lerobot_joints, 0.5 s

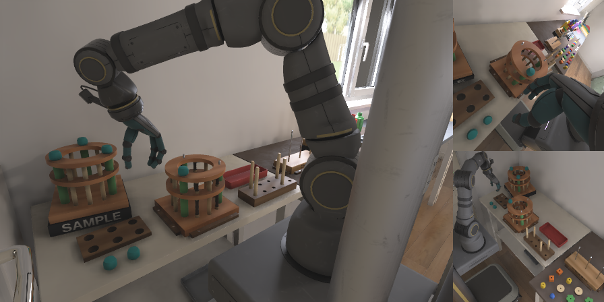R joints -26 17 20 93 -25 87 132, 382 219 226, -3 21 -98, 15 -97 -22, 42, tips 13 12 105, 21 67 105, 5 66 105. Torso joints 537. Base. Camera -122 392 442, 73 -60 -34, -62 -78 3
{"j1.pos": -25.7, "j2.pos": 16.6, "j3.pos": 20.4, "j4.pos": 93.1, "j5.pos": -25.1, "j6.pos": 87.2, "j7.pos": 132.3, "grip.pos": 52, "thumb_x.pos": 13.1, "thumb_y.pos": 11.7, "thumb_z.pos": 104.6, "index_x.pos": 20.6, "index_y.pos": 66.6, "index_z.pos": 105.4, "middle_x.pos": 5.0, "middle_y.pos": 66.4, "middle_z.pos": 105.4, "t1.pos": 536.7, "forward.pos": 0.0, "left.pos": 0.0, "turn_left.pos": 0.0}

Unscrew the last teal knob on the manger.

{"j1.pos": -16.2, "j2.pos": 19.3, "j3.pos": 7.0, "j4.pos": 87.9, "j5.pos": -8.5, "j6.pos": 96.9, "j7.pos": 166.5, "grip.pos": 53, "thumb_x.pos": 13.2, "thumb_y.pos": 11.5, "thumb_z.pos": 104.6, "index_x.pos": 20.5, "index_y.pos": 66.8, "index_z.pos": 105.4, "middle_x.pos": 5.0, "middle_y.pos": 66.2, "middle_z.pos": 105.4, "t1.pos": 536.7, "forward.pos": -0.1, "left.pos": 0.0, "turn_left.pos": 0.0}
